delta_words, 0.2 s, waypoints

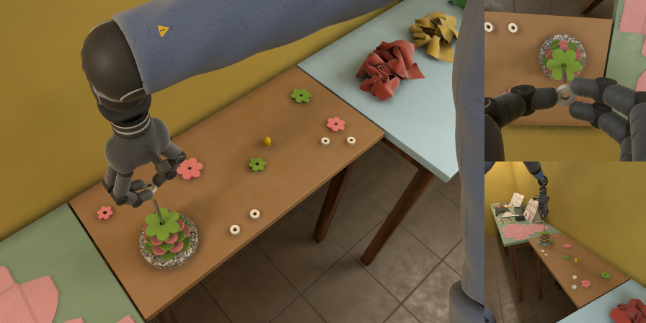R -177 640 392, -3 100 -3, -78 -4 -63, 12, tips 0 -20 159, 15 14 160, -15 15 161. Base. Camera 893, 0 82 58, 100 0 0

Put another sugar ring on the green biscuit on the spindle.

R left 2 down 16 tipaway 0 close 12t500505498i500495497m500494497 B500500500
